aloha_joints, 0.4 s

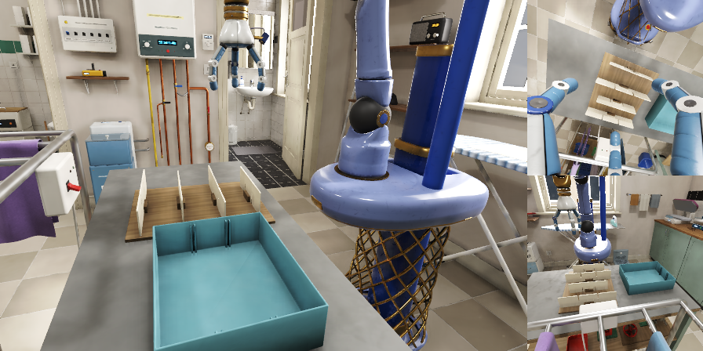R joints -6 3 -19 94 1 83 -93, 429 -82 306, -1 0 -100, 19 98 0, 116, tips 0 -67 147, 57 33 147, -57 33 147. Torso joints 510. Base. Camera 635 708 353, -32 -88 -34, -94 33 3
[-0.101, 0.057, -0.336, 1.647, 0.018, 1.448, -1.621, 0.82, 0.000, -0.067, 0.147, 0.057, 0.033, 0.147, -0.057, 0.033, 0.147, 0.510, 0.000, 0.000, 0.000]

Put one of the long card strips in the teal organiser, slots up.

[-0.123, 0.236, -0.332, 1.508, 0.078, 1.411, -1.287, 0.62, 0.000, -0.056, 0.147, 0.042, 0.024, 0.147, -0.042, 0.024, 0.147, 0.510, 0.000, 0.000, 0.000]
